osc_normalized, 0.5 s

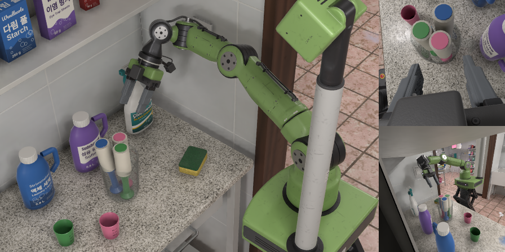R 563 113 280, -1 60 -80, 100 1 0, 56. Camera -491 1026 1440, 50 -55 -67, -75 -66 -3

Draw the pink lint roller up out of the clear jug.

[-0.003, 0.049, -0.099, 0.215, 0.006, 0.025, -0.19]
